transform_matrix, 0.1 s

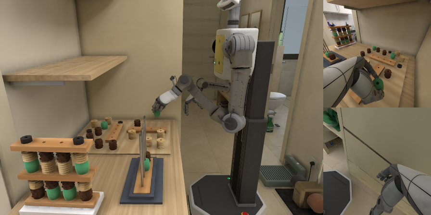R 222 -247 842, -38 0 -93, 93 2 -38, 104, tips 9 -10 133, 25 112 135, 7 113 135, -11 113 131. L 496 158 992, 39 -39 -84, -67 -74 3, 19, tips 15 -26 134, 17 -75 135, 7 -47 71, -11 -45 63. Base. Camera 446 1361 1400, 2 -95 -31, -100 -2 -1
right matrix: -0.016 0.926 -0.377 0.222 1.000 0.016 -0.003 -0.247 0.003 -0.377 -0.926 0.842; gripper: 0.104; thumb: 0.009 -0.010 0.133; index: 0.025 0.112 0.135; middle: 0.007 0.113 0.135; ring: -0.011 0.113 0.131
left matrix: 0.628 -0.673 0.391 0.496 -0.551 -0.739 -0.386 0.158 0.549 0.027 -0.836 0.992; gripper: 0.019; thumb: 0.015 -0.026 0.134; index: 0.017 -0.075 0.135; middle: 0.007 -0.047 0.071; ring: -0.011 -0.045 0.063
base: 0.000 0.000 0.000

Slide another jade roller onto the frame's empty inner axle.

right matrix: -0.016 0.926 -0.377 0.222 1.000 0.016 -0.005 -0.247 0.001 -0.377 -0.926 0.842
left matrix: 0.658 -0.633 0.408 0.502 -0.519 -0.774 -0.363 0.202 0.546 0.027 -0.838 1.024; gripper: 0.004; thumb: 0.017 -0.052 0.126; index: 0.020 -0.051 0.127; middle: 0.007 -0.048 0.068; ring: -0.011 -0.045 0.061
